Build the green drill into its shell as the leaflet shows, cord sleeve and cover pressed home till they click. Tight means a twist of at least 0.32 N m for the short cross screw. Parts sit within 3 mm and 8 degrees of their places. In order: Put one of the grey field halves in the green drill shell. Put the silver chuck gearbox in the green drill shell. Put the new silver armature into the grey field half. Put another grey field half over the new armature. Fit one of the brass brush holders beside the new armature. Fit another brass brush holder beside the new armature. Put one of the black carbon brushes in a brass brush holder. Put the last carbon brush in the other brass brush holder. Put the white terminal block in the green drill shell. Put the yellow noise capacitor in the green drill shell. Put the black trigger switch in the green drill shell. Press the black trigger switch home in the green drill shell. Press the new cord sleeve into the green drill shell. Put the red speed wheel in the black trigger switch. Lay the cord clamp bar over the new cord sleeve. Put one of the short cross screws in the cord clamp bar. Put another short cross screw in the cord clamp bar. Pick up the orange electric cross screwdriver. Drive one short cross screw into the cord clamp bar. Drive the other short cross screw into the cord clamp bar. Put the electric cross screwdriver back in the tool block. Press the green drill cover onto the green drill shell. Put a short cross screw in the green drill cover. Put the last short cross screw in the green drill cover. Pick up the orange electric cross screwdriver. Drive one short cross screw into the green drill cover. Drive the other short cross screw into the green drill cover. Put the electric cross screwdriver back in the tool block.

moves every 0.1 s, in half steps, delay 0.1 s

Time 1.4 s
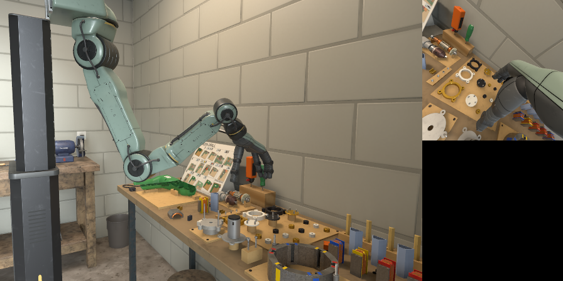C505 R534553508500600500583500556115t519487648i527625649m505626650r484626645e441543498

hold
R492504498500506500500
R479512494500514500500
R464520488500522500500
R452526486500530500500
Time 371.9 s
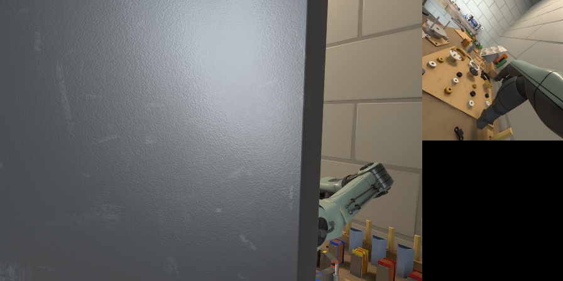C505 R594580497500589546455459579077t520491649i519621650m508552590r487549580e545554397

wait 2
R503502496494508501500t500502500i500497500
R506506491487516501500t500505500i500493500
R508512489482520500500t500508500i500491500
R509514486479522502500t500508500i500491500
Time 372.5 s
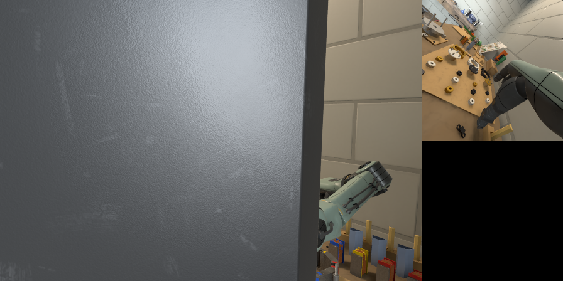C505 R595581495502591542461462584073t520492648i519617650m508552590r487549580e544555396

R511514486477524503500t500506499i500490500
R513516484476524505500t500505499i500489499
R513514484476524505500t500508500i500489493
R513516484476524505500t500509499i501490487
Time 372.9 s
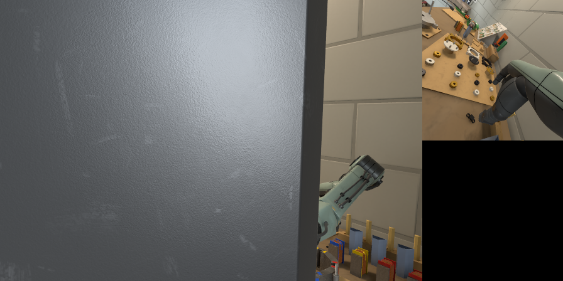C505 R598584492505597525477477595057t520502649i519604650m508552590r487549580e542556397

R513514486478524506500t500510494i502491483
R513516486478522508500t500510487i502492488
R511514486480520508500t502510483i502491494
R510510490485516505500t502509486i502490499
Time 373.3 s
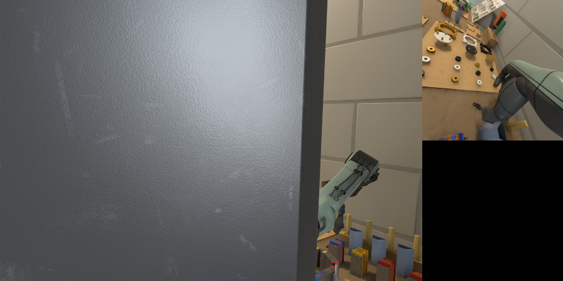C505 R601588487503600507496493600036t520515643i522590632m508552590r487549580e542555400

R505504495491508502500t501509492i501490500
R500502498t500510497i500495500
Rt500508499i500496500
Rt500506500
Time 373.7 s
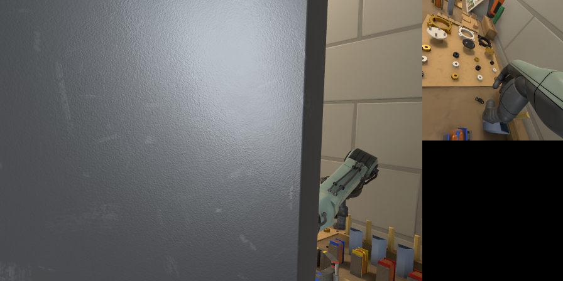C505 R602590486500600500504500600019t522527629i523578631m508552590r487549580e543553401

Rt500502500
Rt500502500
Rt500503500
Rt501501499i501498499
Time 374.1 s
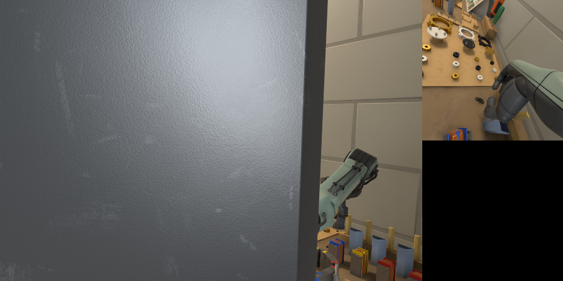C505 R602590486500600500503500600012t522534629i523577631m508552590r487549580e543553401

Rt501506497i501492496m500500497r500500498
Rt500502500i500500499m499500500r500499500
R500502500m500500501r500500501
R500512498i499504502r500500501
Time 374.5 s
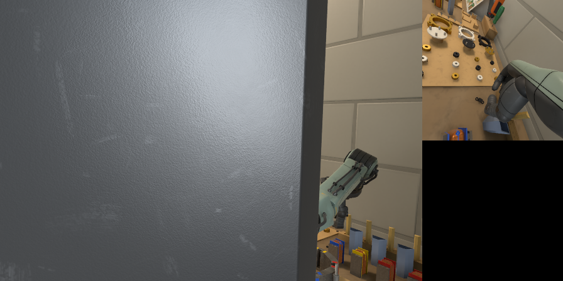C505 R602590486500600500503500600006t522538628i524573629m508552589r487548579e543553401

R500526498
R500546500
R500560500502500500500
R498556500
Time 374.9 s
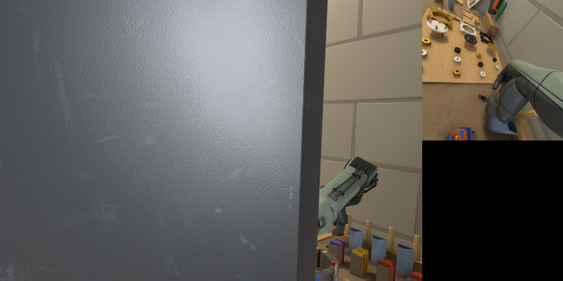C505 R602598485500600500503500600008t522537629i523576631m508552590r487548580e542554400

R500542500
R500530500
R500522498
hold
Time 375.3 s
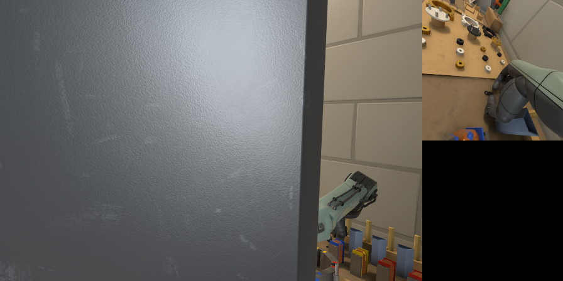C505 R602606485500600500503500600008t522537629i523576631m508552590r487548580e541555399

R500502500
hold
R498500500
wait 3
Rt500504500i500497500
Rt500506500i501495500
Ri501495500
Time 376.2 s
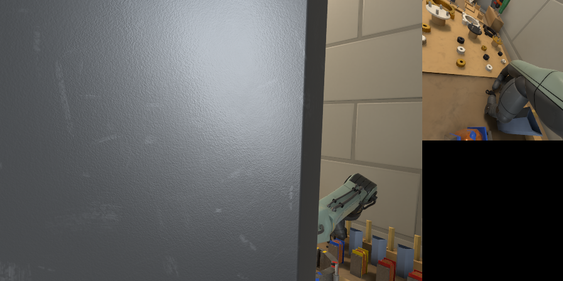C505 R602607485500600500503500600007t522538629i524575631m508552590r487548580e541556399

Ri501495500
Ri500495500
Rt500502500i500495500
Rt500499500i500498500
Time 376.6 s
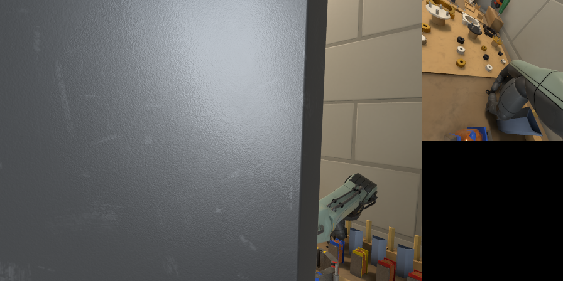C505 R602607485500600500503500600000t522543629i525569631m508552590r487548580e541556399

Rt500501498i500498498m500500499r500500499
Rt501503498i501497498m500500497r500500497
Rt501505498i501497498m500499496r500500496
Ri501496498m500500496
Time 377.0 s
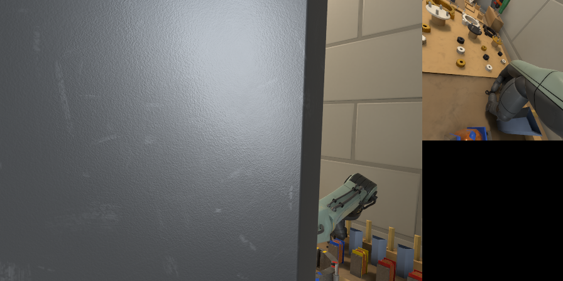C505 R602607485500600500503500600000t522542628i525567630m508552589r487549579e541556399

Rm500500496r500500497
Rt501506498i501495498m500500496r500500497
Rt501506497i501494497m500500496r500500497
Rt501507497m500500496r500501497
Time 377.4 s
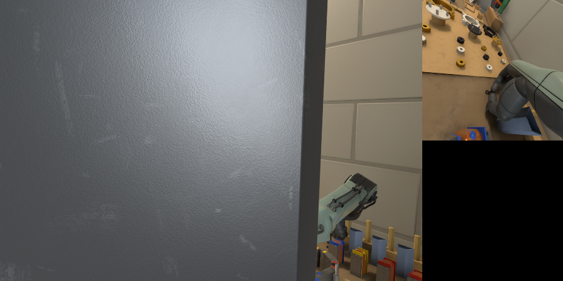C505 R602607485500600500503500600000t522543629i525568631m508552583r487549574e541556399

R500494500
R500480500t501508497i501493497m500500497r500501497
R500456498
R500430492m500501498r500501497
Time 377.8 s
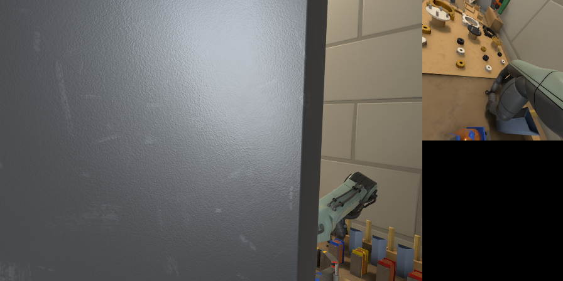C505 R602605485500600500503500600000t522543629i525568631m508552579r487550571e541556399

R502422472
R503430446i501492496m500501498r500502498
R503440427
R504448423
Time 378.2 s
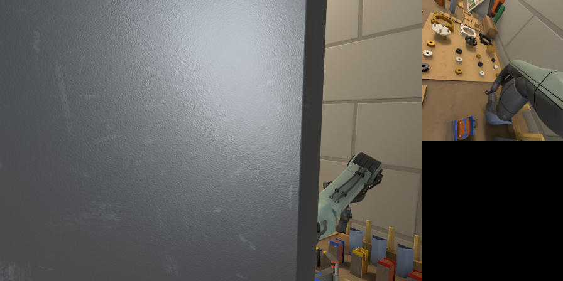C505 R602590479500600501504499600000t522543629i525568631m508553577r486551568e542557397

R502460433
R501472455
R501484476
hold
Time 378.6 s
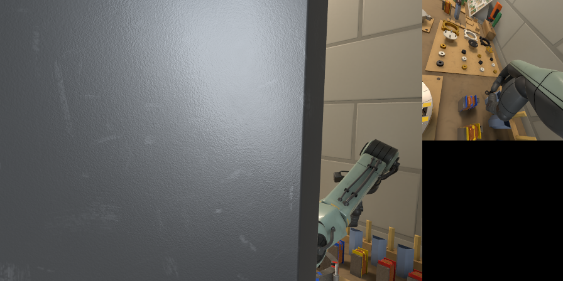C505 R603580465500600501504499600000t522543629i525567631m508553576r486552567e542560390

hold
hold
hold
B500500502
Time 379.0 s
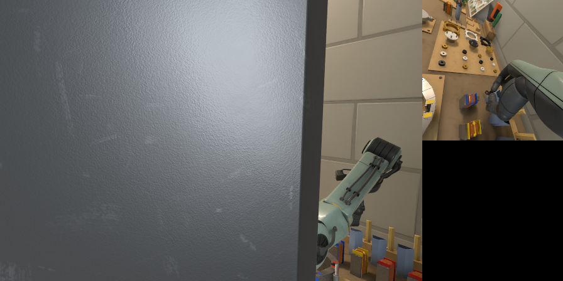C505 R603580464500600500503500600000t522543629i525567631m508553576r486552567e543560390

B500500510
B500500521
R498500502 B500500532
B500500541
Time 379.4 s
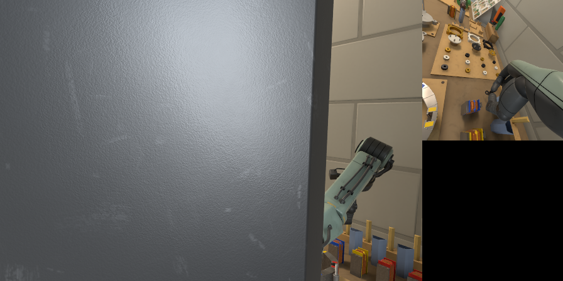C505 R597580469500600500499500600000t522543629i525567631m508553576r486552567e541559392

B500500549
R498500500 B500500555
B500500559
R498500502 B500500561
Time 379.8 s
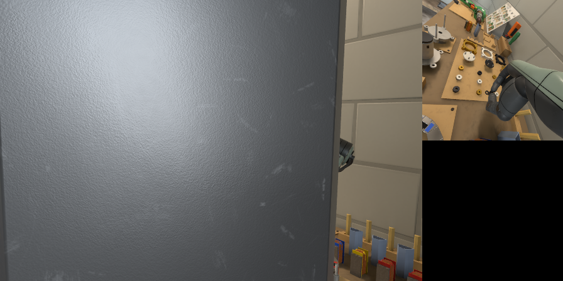C505 R574580484500600500483500599000t522543629i525567631m508553576r486552567e532560399

B500500561
B500500559
B500500555
B500500549
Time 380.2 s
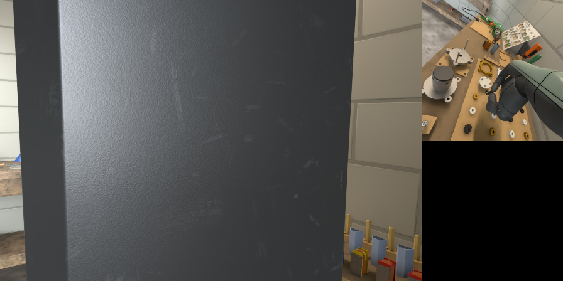C505 R545580498500600500465500594000t522543629i525567631m508553576r486552567e518560406

B500500542
R502500498 B500500533
B500500523
R502500498 B500500512
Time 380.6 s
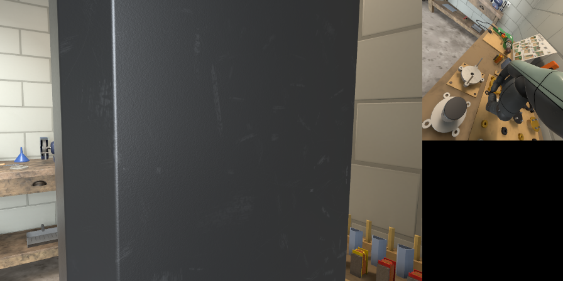C505 R524580504500600500454500589000t522543629i525567631m508553576r486552567e508560410

R504500499 B501500503
B504500499
B509500499
R498500502 B514500500
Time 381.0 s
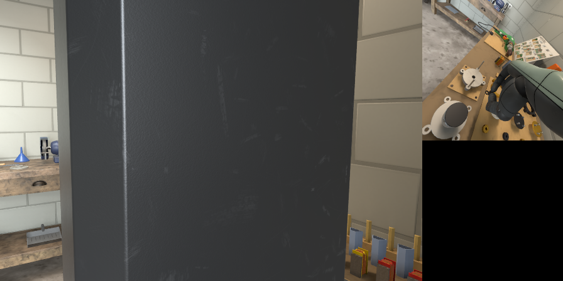C505 R523580505500600500453500588000t522543629i525567631m508553576r486552567e507560410

B519500500
B523500500
B527500500
B531500500
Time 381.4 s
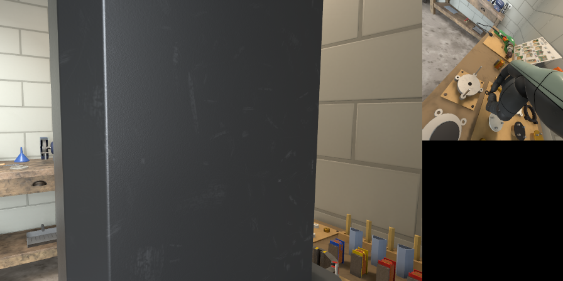C505 R517580512500600500453500588000t522543629i525567631m508553576r486552567e502560417

B536500500
B540500500
B543500500
B546500500
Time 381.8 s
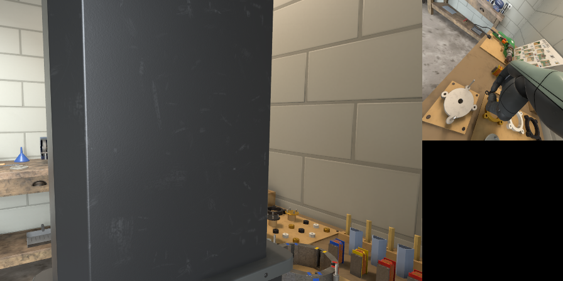C505 R508580526500600500453500588000t522543629i525567631m508553576r486552567e494560430

B550500500
B553500500
B555500500
B558500500
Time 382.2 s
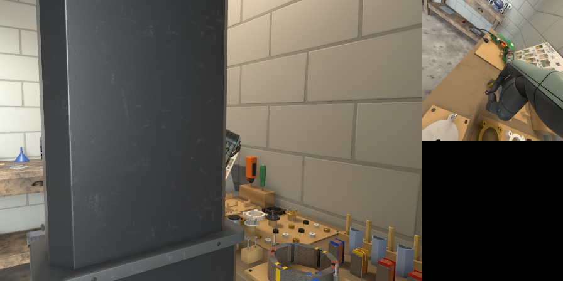C505 R496580545500600500453500588000t522543629i525567631m508553576r486552567e482560448

B560500501
B562500501
B563500500
B564500500
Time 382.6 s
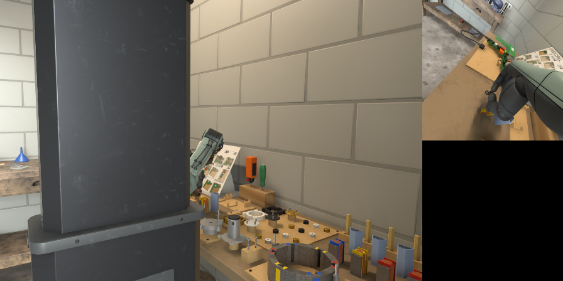C505 R481580568500600500453500588000t522543629i525567631m508553576r486552567e467560471

B565500500
B566500500
B566500500
B565500500
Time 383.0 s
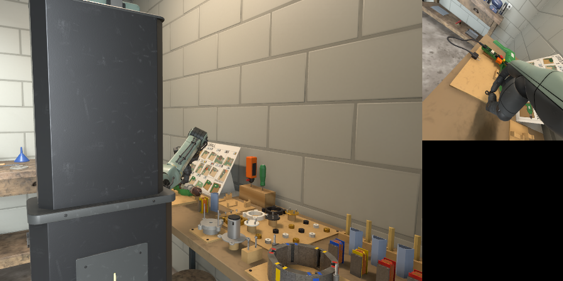C505 R465580592500600500453500588000t522543629i525567631m508553576r486552567e451559495

B565500500
B564500501
B562500501
B560500500
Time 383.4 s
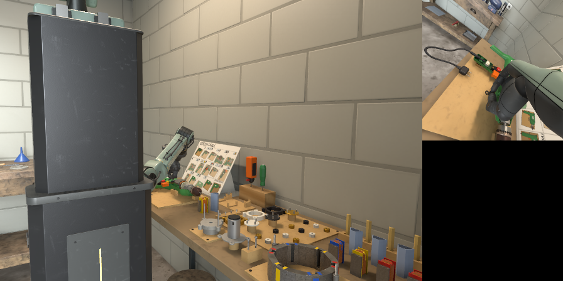C505 R448580616500600500453500588000t522543629i525567631m508553576r486552567e435559519

B559500500
B557500500
B555500500
B552500500
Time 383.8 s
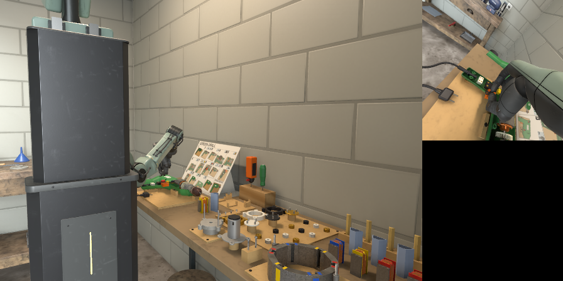C505 R434580638500600500453500588000t522543629i525567631m508553576r486552567e420559541

B548500500
B545500500
B542500500
B538500500
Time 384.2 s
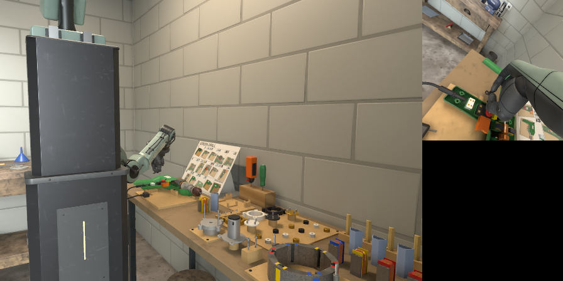C505 R422580655500600500453500588000t522543629i525567631m508553576r486552567e408559559

B534500501
B530500501
B526500500
B521500500
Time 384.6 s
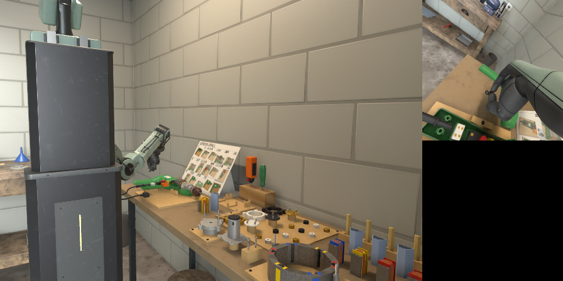C505 R414580668500600500453500588000t522543629i525567631m508553576r486552567e399559572

B517500500
B512500500
B507500500
B503500499
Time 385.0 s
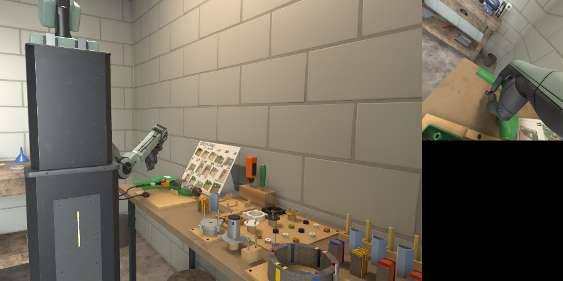C505 R410580673500600500453500588000t522543629i525567631m508553576r486552567e395559579

B501500494
B500500485
B499500474
R502500500 B500500463
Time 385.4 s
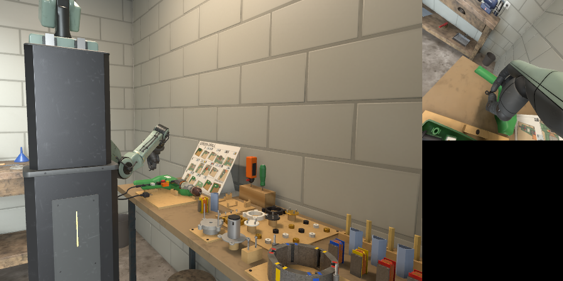C505 R415580672500600500456500590000t522543629i525567631m508553576r486552567e396559579

B500500455
R502500498 B500500448
B500500443
B500500440
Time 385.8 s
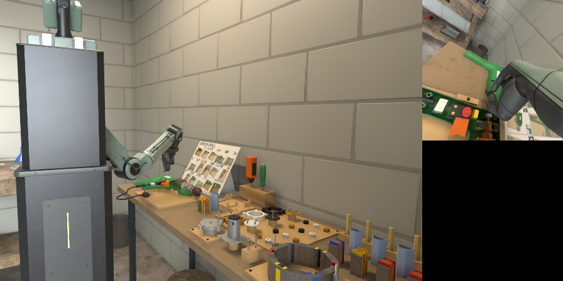C505 R440580665500600500469500595000t522543629i525567631m508553576r486552567e406559576

B500500439
B500500440
B500500442
R500498500 B500500447
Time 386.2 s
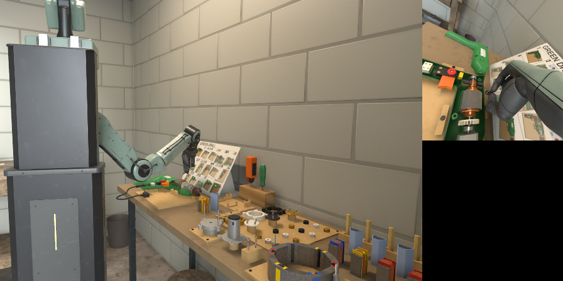C505 R469580650500600500487500599000t522543629i525567631m508553576r486552567e420559569

B500500453
B500500461
B500500470
R498500502 B500500481
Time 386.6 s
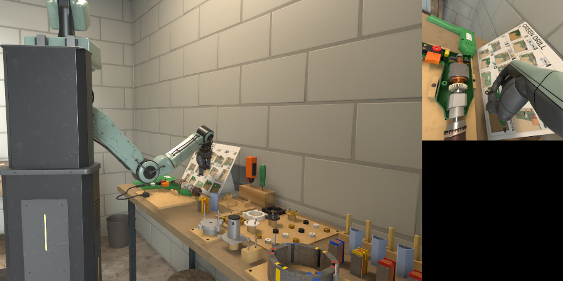C505 R489580636500600500501500600000t522543629i525567631m508553576r486552567e429559561

B500500492
R495500503
R498500502
hold
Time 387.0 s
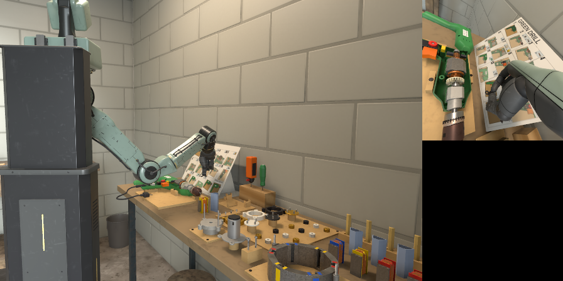C505 R491580633500600500504500600000t522543629i525567631m508553576r486552567e431560559

hold
R485500501500506500500
R465502503500512500500
R438506505500520500500
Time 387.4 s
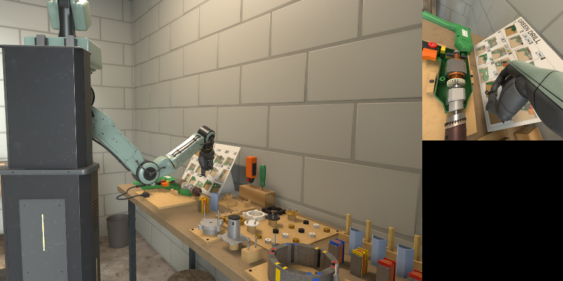C505 R489580633500600500507500600000t522543629i525567631m508553576r486552567e430560559

R417506507500528500500
R407508507500534500500
R405508507500534500500
R403508506500534500500
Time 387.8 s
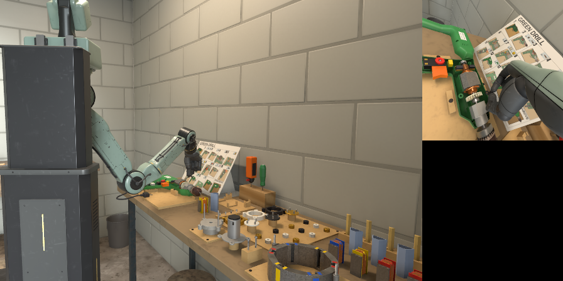C505 R471582635500600501529499596000t522543629i525567631m508553576r486552567e415570557

R403508506498534500500
R404510509498534502500
R404510509500534502500
R404508509500534500500
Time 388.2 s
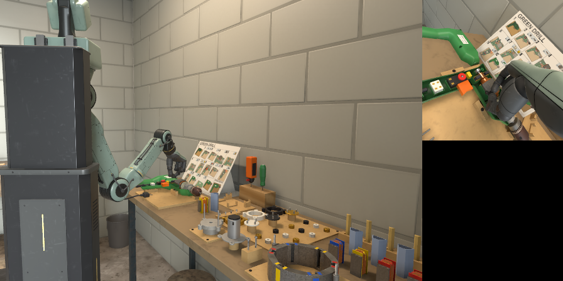C505 R449583636500600500553499585000t522543629i525567631m508553576r486552567e399577553

R405508507500534500500
R403510506500534502500
R404510509500534502500
R411508508498532502500
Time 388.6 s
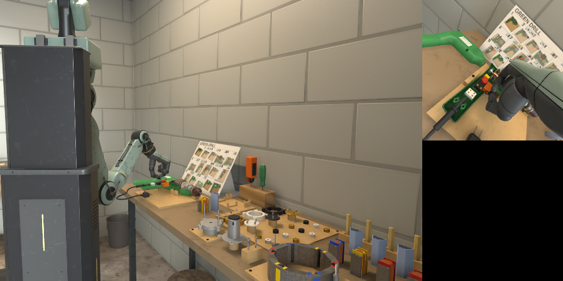C505 R428585638500600501574499567000t522543629i525567631m508553576r486552567e386581550

R421508506498528502500
R448514505500518502500
R477520503500508500500
R494514501
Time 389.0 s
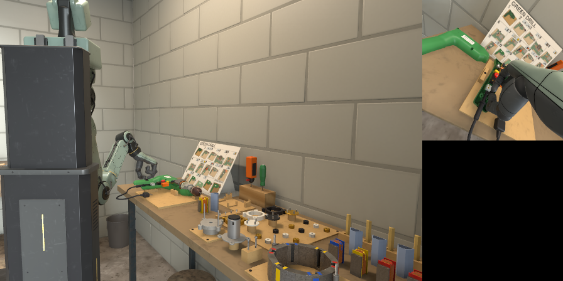C505 R413588639501600501585499553000t522543629i525567631m508553576r486552567e379581550

R498504500500500502500
R500500500
hold
hold
hold
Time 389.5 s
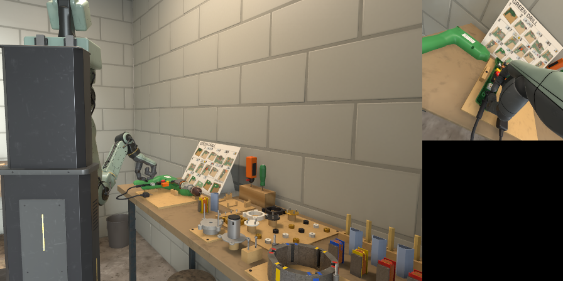C505 R413589639500600500585500553000t522543629i525567631m508553576r486552567e379581549

hold
R500512500500504500500
R502524500500506500500
R502522500
R500514500
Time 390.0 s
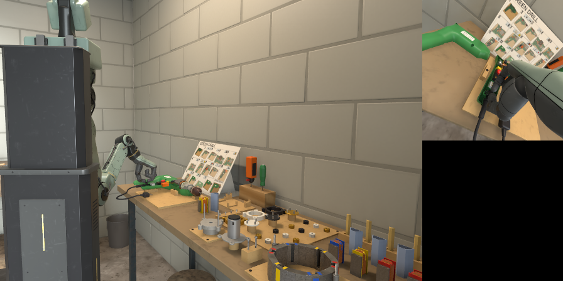C505 R413592639500600500586500550000t522543629i525567631m508553576r486552567e378582549

R500508500
R500504500t501506497i501494497
Rt500502499i500498499
Rt500499500i500501500
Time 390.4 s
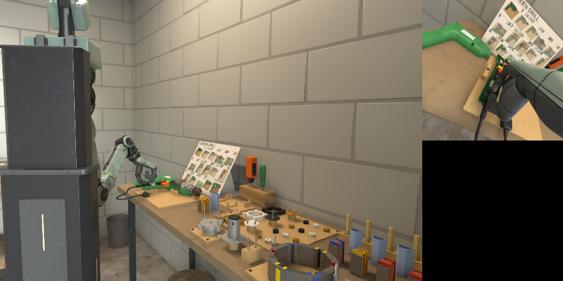C505 R413594639500600501586500550000t522543629i525567631m508553576r486552567e378582548

hold
Rt500498500i500501500
Ri500502500
Rt500495501i499503500
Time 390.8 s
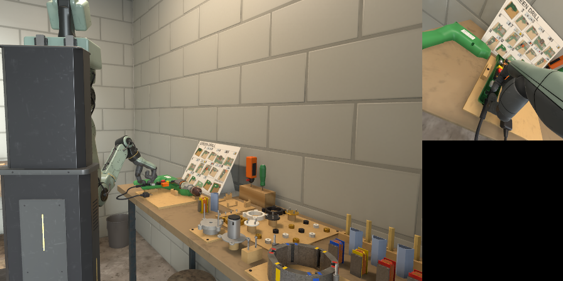C505 R413594639500600500586500550000t522543628i525568631m508553576r486552567e378582548

Rt500491501i499507500m500499504r500498503
Rt500490501m500499508r500497507
Ri500504499m500499510r500497508
Rt501495501m500500507r500498507
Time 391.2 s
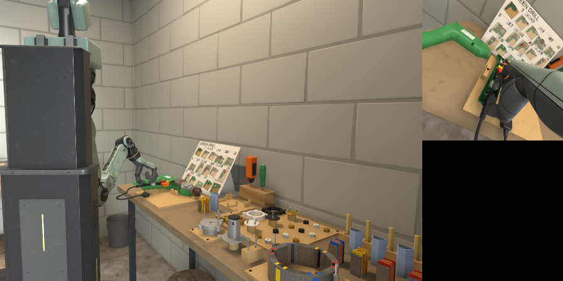C505 R413594639500600500586500550009t522535628i524575631m508552582r487549572e378582548

Rm500500505r500500505
Rt501498500m500500503r500500504
Rt501499500
Rm500500501
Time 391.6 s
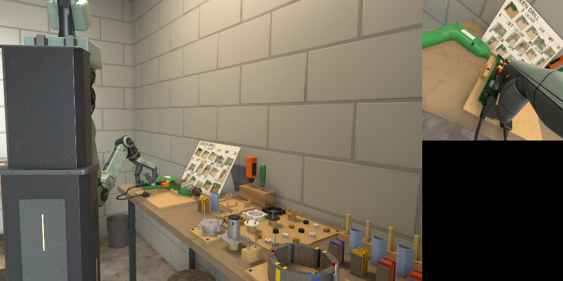C505 R413594639500600500586500550012t523533628i524576630m508552588r487548579e378582547

Rt500501501
hold
Rt500502501
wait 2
R500492500t499499500i499502500
R500482498t499498500i499503500
